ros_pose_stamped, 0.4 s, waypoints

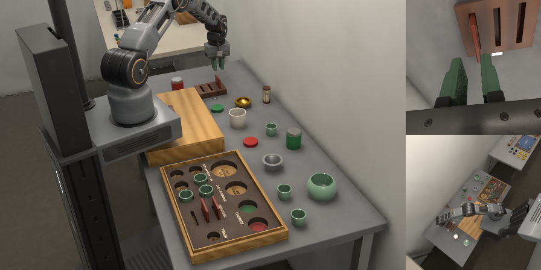R 552 274 911, -1 0 -100, -97 25 1, 20. Base. Camera -351 -1250 1725, 39 74 -55, 86 -51 -7
pose: {position: {x: 0.5518, y: 0.2739, z: 0.9105}, orientation: {x: 0.612, y: -0.791, z: -0.002, w: 0.006}}
gripper: {position: 0.0201}
base: {forward: 0.0000, left: 0.0000, turn_left: 0.000}

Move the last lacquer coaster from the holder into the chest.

pose: {position: {x: 0.5575, y: 0.2808, z: 0.8994}, orientation: {x: 0.612, y: -0.791, z: -0.003, w: 0.002}}
base: {forward: 0.0001, left: 0.0000, turn_left: 0.000}
